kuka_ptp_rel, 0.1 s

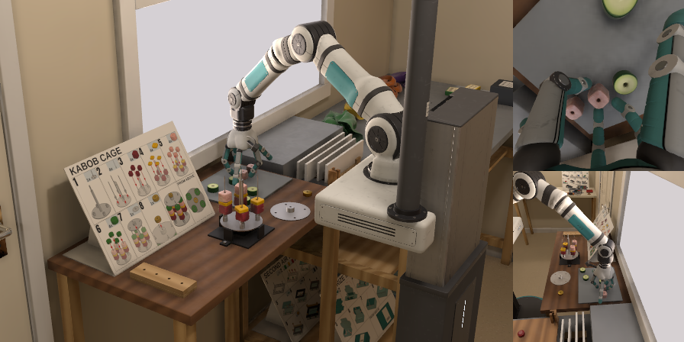R joints 20 56 76 0 48 -24, 664 -216 893, 0 0 -100, 100 7 0, 44, tips 0 -30 147, 111 -36 131, 18 24 146, -17 24 146, -113 -37 129. Torso joints 754. Base. Camera -640 1687 1918, 50 -76 -41, -84 -55 0

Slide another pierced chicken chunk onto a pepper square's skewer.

GRIP(35.1)
SET_thumb({thumb_x 0.0, thumb_y 1.5, thumb_z 0.0})
SET_middle({middle_x -1.0, middle_y -1.6, middle_z 0.0})
SET_ring({ring_x 1.0, ring_y -1.5, ring_z 0.0})
